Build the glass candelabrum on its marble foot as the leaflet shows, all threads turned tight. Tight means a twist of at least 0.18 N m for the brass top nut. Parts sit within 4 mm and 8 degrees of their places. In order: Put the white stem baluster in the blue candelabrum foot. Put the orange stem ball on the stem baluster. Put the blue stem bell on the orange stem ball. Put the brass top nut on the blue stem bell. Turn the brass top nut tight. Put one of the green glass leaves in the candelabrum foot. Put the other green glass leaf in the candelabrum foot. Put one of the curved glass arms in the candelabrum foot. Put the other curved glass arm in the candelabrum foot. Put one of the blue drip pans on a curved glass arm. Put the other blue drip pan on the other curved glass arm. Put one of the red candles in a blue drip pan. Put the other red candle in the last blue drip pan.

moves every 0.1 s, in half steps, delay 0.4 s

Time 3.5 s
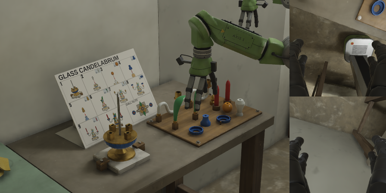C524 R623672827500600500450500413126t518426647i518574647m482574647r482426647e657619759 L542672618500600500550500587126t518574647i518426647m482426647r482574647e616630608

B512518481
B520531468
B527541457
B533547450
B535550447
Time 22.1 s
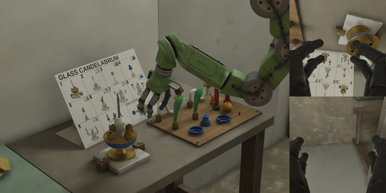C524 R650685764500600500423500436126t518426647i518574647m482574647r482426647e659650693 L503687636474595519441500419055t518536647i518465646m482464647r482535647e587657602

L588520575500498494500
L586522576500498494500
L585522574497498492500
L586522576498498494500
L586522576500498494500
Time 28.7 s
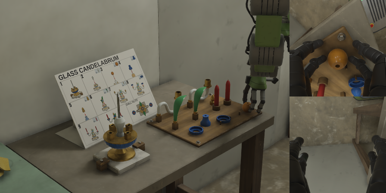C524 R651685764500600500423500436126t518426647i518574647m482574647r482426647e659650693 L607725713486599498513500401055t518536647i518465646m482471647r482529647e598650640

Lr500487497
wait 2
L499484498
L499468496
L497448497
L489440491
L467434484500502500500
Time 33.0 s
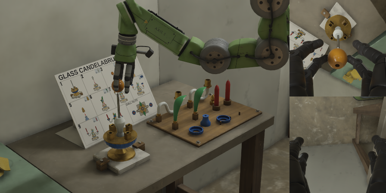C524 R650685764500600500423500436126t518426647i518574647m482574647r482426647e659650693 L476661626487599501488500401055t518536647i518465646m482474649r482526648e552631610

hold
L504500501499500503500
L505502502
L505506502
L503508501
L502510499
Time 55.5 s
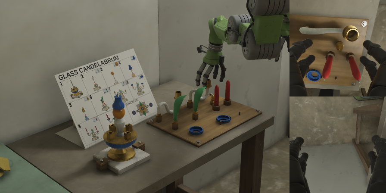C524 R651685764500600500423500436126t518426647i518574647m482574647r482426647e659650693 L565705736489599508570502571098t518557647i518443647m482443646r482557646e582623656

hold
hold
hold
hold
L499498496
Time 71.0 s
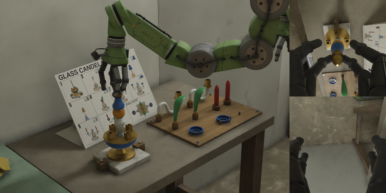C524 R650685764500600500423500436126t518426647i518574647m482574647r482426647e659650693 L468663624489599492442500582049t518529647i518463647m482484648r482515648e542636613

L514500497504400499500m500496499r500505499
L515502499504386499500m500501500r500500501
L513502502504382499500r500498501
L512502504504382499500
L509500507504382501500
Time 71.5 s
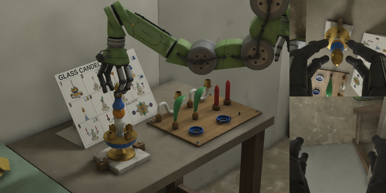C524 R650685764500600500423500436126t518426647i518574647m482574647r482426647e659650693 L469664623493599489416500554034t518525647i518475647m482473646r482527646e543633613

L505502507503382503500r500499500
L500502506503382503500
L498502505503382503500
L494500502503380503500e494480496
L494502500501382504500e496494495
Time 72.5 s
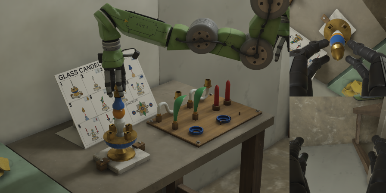C524 R650685764500600500423500436126t518426647i518574647m482574647r482426647e659650693 L471666626506600499501499400034t518525647i518475647m482475646r482525647e542615611

L508500487497380503500e513506495
L512502485496382501500e514508497
L516500490496382501500e514508497
L520500495497382499500e513510500
L520498502497382499500e511508502
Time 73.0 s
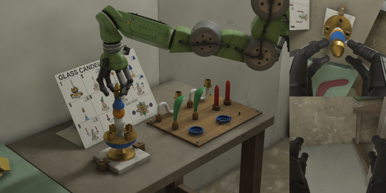C524 R650685764500600500423500436126t518426647i518574647m482574647r482426647e659650693 L470666624501600502589500454034t518525647i518475647m482475646r482525647e544617609

L517500507500380500500e510508503
Re501498502 L515500512500380500500e508512504
L513498512500382500500e504510505
L509498514500394500500e504498505
L506500511500416500500e502488506
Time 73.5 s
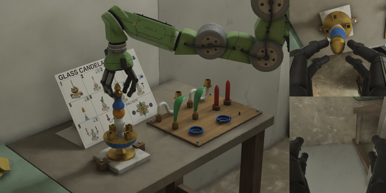C524 R650685764500600500423500436126t518426647i518574647m482574647r482426647e659650693 L474666622500600500583500556034t518525647i518475647m482475646r482525647e548619609

L503498508500446500500e501490504
hold
hold
L501500497500500500500
hold
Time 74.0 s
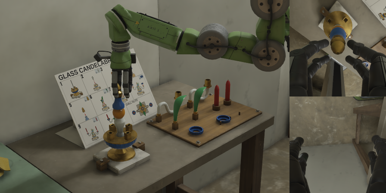C524 R650685764500600500423500436126t518426647i518574647m482574647r482426647e659650693 L476667626500600500506500600034t518525647i518475647m482475646r482525647e550619610

Lt500494500i500506500m500504501r500494500
hold
Lt500494500i500506500m500505501r500494500
Lt500499500i500505500m500506500r500495500
Lt500496499i500505499m500504499r500497499
Lt500492497i500510496m500508497r500492497
Lt500488496i500515494m500512495r500488495
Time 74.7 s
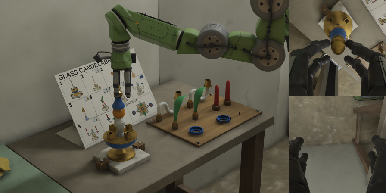C524 R650685764500600500423500436126t518426647i518574647m482574647r482426647e659650693 L476667626500600500500500600026t518521647i518479647m482478647r482521647e550619610

Lt500487495i500516493m500511495r500488495
L503498497500516500500t500487495i500517494m500508497r500492497
L501498491500544500500
L498498488500574500500
L495498485500598500500
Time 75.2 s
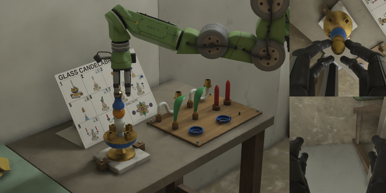C524 R650685764500600500423500436126t518426647i518574647m482574647r482426647e659650693 L476667626500600500501500600023t518520647i518481647m482488644r482511644e550619610

Re501498502 L492498484500612500500e484526497
Re500496500 L488498485500618500500e482524498
L485498488500620500500
L485498493500620500500e483498500
L483498495500620500500
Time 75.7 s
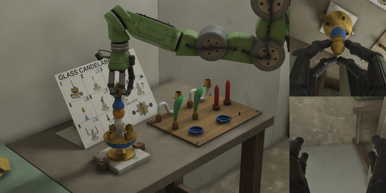C524 R650685764500600500423500436126t518426647i518574647m482574647r482426647e659650693 L475667624500600500547500588022t518519647i518481647m482493643r482506642e549621609

L483498500500618500500
L484498503500618500500e482500504
L486498507500618500500e485498505
L489498510500620500500e486498507
Re501500502 L490498514502620499500e487504506
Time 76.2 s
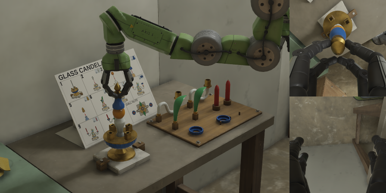C524 R650685764500600500423500436126t518426647i518574647m482574647r482426647e659649692 L471667622500600499600500500022t519519647i518481647m482493643r482506642e545624609

Re501496502 L494498515502620499500e490504508
L500498517501618502500e494502508
L502498518501618502500e499500509
L506498517500618500500e501500508
L510498516500620500500e503502508
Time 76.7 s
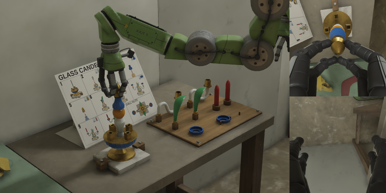C524 R650685764500600500423500436126t518426647i518574647m482574647r482426647e659649692 L467667624500600500547499412022t519519647i518481647m482493643r482506642e540625610

L513498514500620500500e506502506
L517498511500618500500e510500505
L519498506500618500500e513500502
L520498502500618500500e515498501
L521498499500620500500e516498499
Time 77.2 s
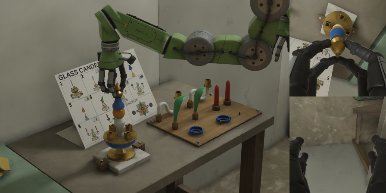C524 R650685764500600500423500436126t518426647i518574647m482574647r482426647e659649692 L468667629500600500444500417022t519519647i518481647m482493643r482506642e540625612

Re499510503 L520498495500620500500e516498497
L518498492500620500500e514504497
L516498490500606500500
L511498490500584500500
L507498491500554500500
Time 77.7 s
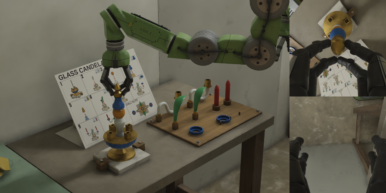C524 R650685764500600500423500436126t518426647i518574647m482574647r482426647e659648692 L472667631500600500400500510022t519519647i518481647m482493643r482506642e544625613

L505498496500524500500
hold
hold
L502498499500496500500t500491497i500513495m500502499r500498499
L500498500500490500500t500497499i500505499m500501500r500499500
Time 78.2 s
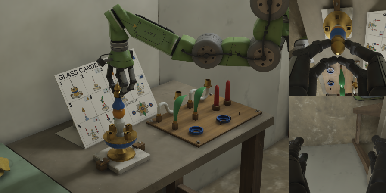C524 R650685764500600500423500436126t518426647i518574647m482574647r482426647e659650693 L475667629500600500441500581022t519519647i518481647m482493643r482506642e547628612

L499498503500470500500t500501500i500499500m500499500r500501500
L495498504501444502500t500501500i500499500m500499500r500501500
L491498505501416502500t500502500i500498500m500498500r500502500
L487498506500394500500t500502500i500498500m500497500r500503500
L485498505500382500500t500505500i500495500m500491501r500509501
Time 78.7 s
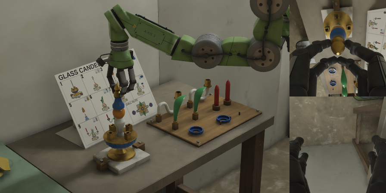C524 R650685764500600500423500436126t518426647i518574647m482574647r482426647e659650693 L475667629500600500440500580023t518519647i518480647m482493643r482506643e546628612

L484498501500380500500m500488503r500513503
L484498497500380500500t500502500i500498500m500489503r500512503
L485498493501382502500i500500499m500492502r500509502
L487498488501382502500r500505501
Re501498502 L488498485500382500500m500497501r500503501e490490497
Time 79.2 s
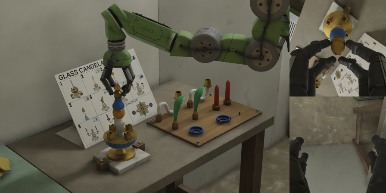C524 R650685764500600500423500436126t518426647i518574647m482574647r482426647e659650693 L472667631500600500401500515030t518523647i518477647m482488643r482511643e545622612

L492498484500380500500e490496497
L496500482500380500500e494500496
L500498481500382500500e498500494
L504498480500382500500e502500493
L506498481500380500500e504502494
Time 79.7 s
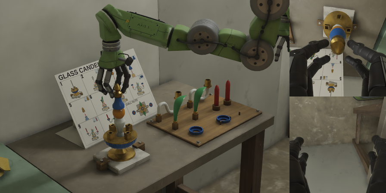C524 R650685764500600500423500436126t518426647i518574647m482574647r482426647e659650693 L468667629500600500441500419034t518525647i518475646m482476646r482524646e542616612

L511500483500380500500e508502493
L514500487500382500500e511504494
L517498488500380500500e511506496
L518498492500380500500e513508495
L520498495500382500500e514510497
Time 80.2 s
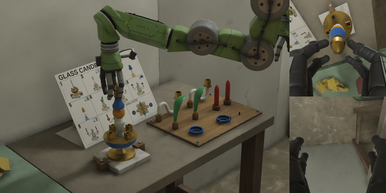C524 R650685764500600500423500436126t518426647i518574647m482574647r482426647e659649693 L467667624500600500544500410034t518525647i518475646m482475647r482524647e542616610

Re501498502 L521498499500382500500e513510500
L520500502500380500500e515506501
Re500496500 L517498507500380500500e510510503
L517500511500380500500e508512504
L513500514500380500500e506506504
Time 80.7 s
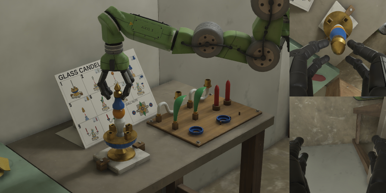C524 R650685764500600500423500436126t518426647i518574647m482574647r482426647e659650693 L471667622500600500600500496034t518525647i518475646m482475647r482524647e546618609

L511498513500384500500e504502505
L508498512502406499500e501498504
L505498509502430499500e501494504
L502498506500462500500
hold
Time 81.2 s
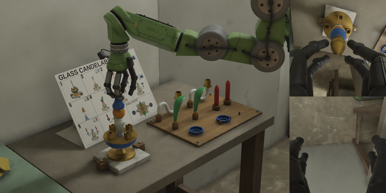C524 R650685764500600500423500436126t518426647i518574647m482574647r482426647e659649692 L475667624500600500550500587034t518525647i518475646m482475647r482524647e549620609

L502500499500498500500
hold
hold
Lt500496500i500502500m500503500r500497500
Lt500494500i500504500m500505500r500495500
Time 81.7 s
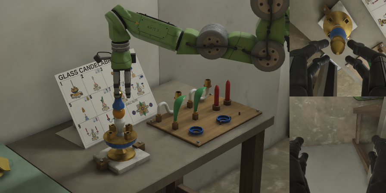C524 R650685764500600500423500436126t518426647i518574647m482574647r482426647e659649692 L476667626500600500499500600034t518525647i518475646m482475647r482524647e550619610

Lt500494500i500504500m500505500r500495500
Lt500494500i500504501m500506500r500495500
L501498497t500499499i500504500r500495500
Lt500497498i500502499m500502499r500498499
Lt500493497i500508497m500507497r500494497
Lt500488496i500513495m500511495r500489495
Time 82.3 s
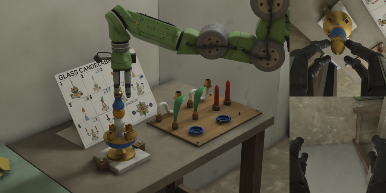C524 R650685764500600500423500436126t518426647i518574647m482574647r482426647e659649692 L476667626500600500498500600026t518520647i518478646m482479647r482520647e550619610

L501498497500506500500t500487496i500514495m500512495r500488496
L502498493500530500500t500488496i500514495r500492497
L500498487500558500500m500503499r500497499
L497498484500588500500
L493498481501608502500
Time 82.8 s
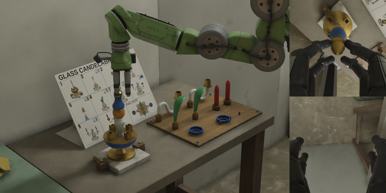C524 R650685764500600500423500436126t518426647i518574647m482574647r482426647e659649692 L476667626500600500498500600023t518519646i518480646m482489644r482512644e550619610

L490498482501616502500
L487498486500618500500
L483498489500620500500
L483498493500620500500
L482498498500620500500e482500502
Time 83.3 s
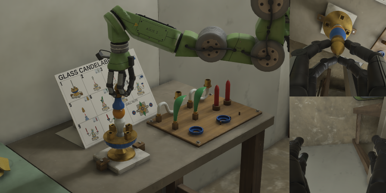C524 R650685764500600500423500436126t518426647i518574647m482574647r482426647e659649692 L475667624500600500555500583022t519518647i518480646m482493642r482507642e549622609

L483498500501618502500e482496504
L485498505501620502500e482500504
Re501500502 L486498509500620500500e483502506
Re500496500 L488498513500620500500e484502508
L490498514501620502500e488500508
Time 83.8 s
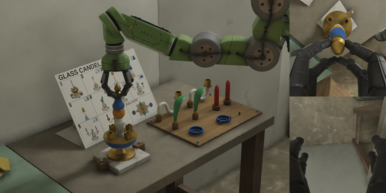C524 R650685764500600500423500436126t518426647i518574647m482574647r482426647e659649692 L471667622501600500600499490022t519518647i518480646m482493642r482507642e544625609

Re500496500 L495498517501618502500e493502509
Re500496500 L500498517500620500500e494504508
L504498518500620500500e499504509
L508498516500620500500e503500508
L512498515500618500500e506498506
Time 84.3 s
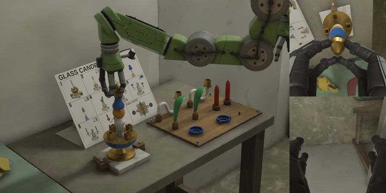C524 R650685764500600500423500436126t518426647i518574647m482574647r482426647e659648692 L467667624500600500538500407022t519518647i518480646m482493642r482507642e540625611

L515498514500620500500e508502506
L518498509500620500500e511500502
L519498506500620500500e515498501
L522498501500618500500e515500499
L522498497500620500500e516502497
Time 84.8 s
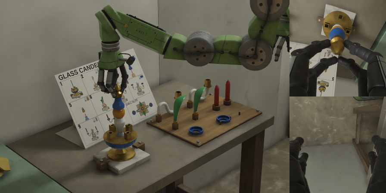C524 R650685764500600500423500436126t518426647i518574647m482574647r482426647e659648692 L468667629500600500436500423022t519518647i518480646m482493642r482507642e540626612

L521498493500620500500e514500497
L518498490500616500500
L515498488500596500500
L511498490500570500500
L506498494499538498500
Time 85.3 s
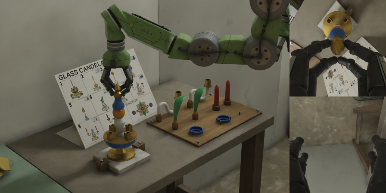C524 R650685764500600500423500436126t518426647i518574647m482574647r482426647e659648692 L472667631500600500402500521022t519518647i518480646m482493642r482507642e545626612

hold
L503498497500500500500
hold
hold
L501498497500496500500t500492497i500511496
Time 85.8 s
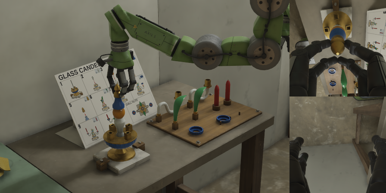C524 R650685764500600500423500436126t518426647i518574647m482574647r482426647e659647692 L475667629500600500443500582022t519518647i518480646m482493642r482507642e547628612

L502498499500490500500t500497499i500504499m500501500r500499500
L500498500500468500500t500501500i500499500m500499500r500501500
L495498504500444500500t500501500m500499500
L490498508500416500500t500501500i500498500m500498500r500502500
L488498508500394500500t500501500i500497500m500497500r500503500
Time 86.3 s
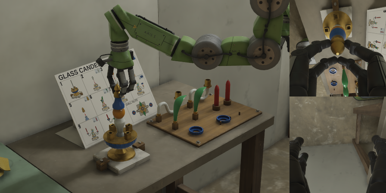C524 R650685764500600500423500436126t518426647i518574647m482574647r482426647e659647692 L475667629500600500443500582022t519518647i518480646m482493642r482507642e546628611

L485498505500384500500t500505499i500494500m500491501r500509501
L484498501500380500500m500488503r500512503
L484498497501380502500t500503500i500498500m500489503r500511503
L485498493501382502500i500501500m500492502r500508502
L485498488500382500500t500499500m500495501r500505501
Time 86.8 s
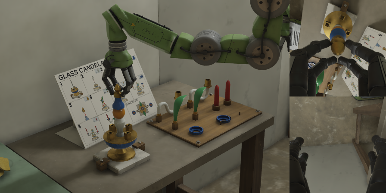C524 R650685764500600500423500436126t518426647i518574647m482574647r482426647e659647692 L473667630500600500407500536027t518521647i518478646m482491642r482509642e545624612

L488498485500380500500m500497501r500503501
L492498484500380500500m500498501r500502501e492492496
L496498482500382500500e494500496
L500498481500380500500e498502494
L502498480500380500500e502500493
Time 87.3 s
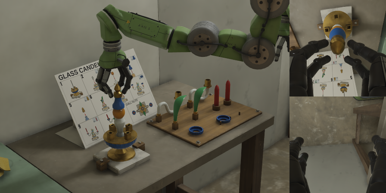C524 R650685764500600500423500436126t518426647i518574647m482574647r482426647e659647692 L468667629500600500424500435035t518525647i518475646m482477646r482523646e543617612

L509500482500382500500e506502494
L511498483500380500500e509504495
L514498485500380500500e511508494
L517498488500380500500e513506495
L518498492500382500500e514504497
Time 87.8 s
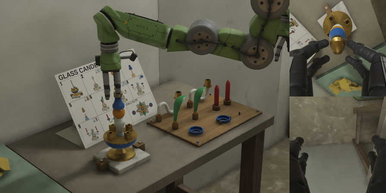C524 R650685764500600500423500436126t518426647i518574647m482574647r482426647e659648692 L467667625500600500523500403034t518525646i518475646m482476646r482524646e542616610

L520498495500382500500e514508497
L521498499500380500500e513510500
Re501498502 L520500504500380500500e513512500
L517498507500380500500e511510502
Re500498500 L516500509500382500500e508508504
